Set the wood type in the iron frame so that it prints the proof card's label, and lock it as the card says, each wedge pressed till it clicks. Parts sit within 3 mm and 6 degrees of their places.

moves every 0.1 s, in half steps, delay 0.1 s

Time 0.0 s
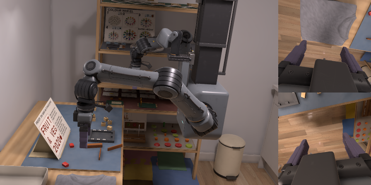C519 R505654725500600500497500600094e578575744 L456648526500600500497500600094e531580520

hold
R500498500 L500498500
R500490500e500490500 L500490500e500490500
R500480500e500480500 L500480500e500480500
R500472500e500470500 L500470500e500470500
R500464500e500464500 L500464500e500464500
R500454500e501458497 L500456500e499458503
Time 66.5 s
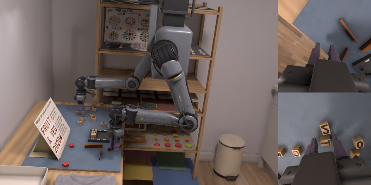C519 R415719755500600500502500600042e503651737 L482708615500600500440500580026e572652599

R498504501
hold
R500500500
R500500500500500500477
hold
R500500500
hold
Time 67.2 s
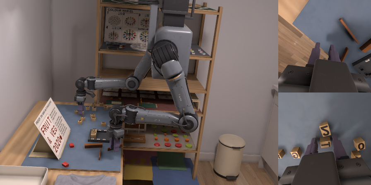C519 R415720755500600500502500600042e503651737 L482708615500600500440500580026e572652599

hold
hold
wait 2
R500484500
R502470499
R503468492500496500500
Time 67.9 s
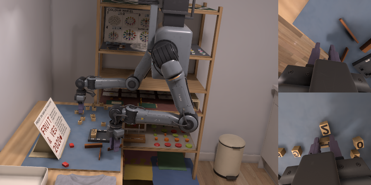C519 R415717755500600500502500600027e503651737 L482708615500600500440500580026e572652599

R508472479500488500500
R515476456500478500500
R523478435500470500500
R529480414500458500500
R536484400500450500500
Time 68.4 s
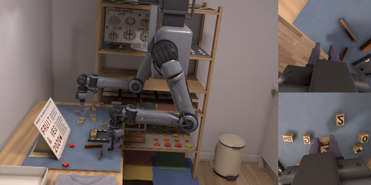C519 R419710743500600500482500598027e508654734 L482708615500600500440500580026e572652599

R538492395499448498500
R537498393499446498500
R536498394500446500500
R537498393500446500500
R537500393499446498500
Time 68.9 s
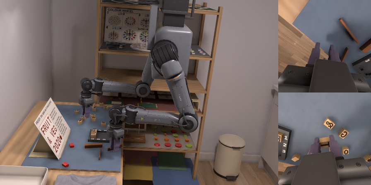C519 R430708714499600501435499576027e518657726 L482708615500600500440500580026e572652599

R537502393499448498500
R537502393497448499500
R538502395497446499500
R538504395500446500500
R536504396500448500500
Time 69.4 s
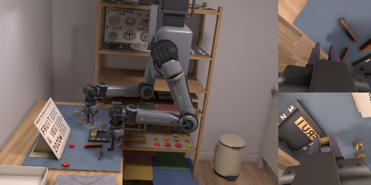C519 R440708687500600500408500539027e523657719 L483708615500600500440500580026e572652599

R531504407500454500500
R526504422497462499500
R520504447497474499500
R512506468500484500500
R504504485500492500500
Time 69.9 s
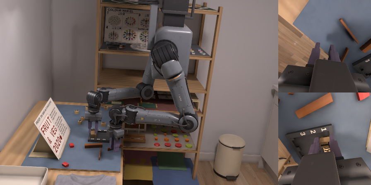C519 R448710663500600500400500499027e521656713 L482708615500600500440500580026e572652599

R500500496
hold
hold
R500512500
R500522500
R499522503
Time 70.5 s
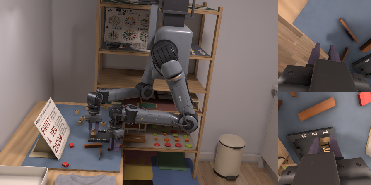C519 R448710662500600500400500497027e520656713 L482708615500600500440500580026e572652599

R499518503
R499510503
R500504504
hold
hold
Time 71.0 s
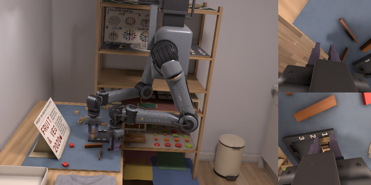C519 R448715663500600500400500497027e519656715 L482708615500600500440500580026e572652599

R500504500
R500510500
R500512500
R500510500
R500508500
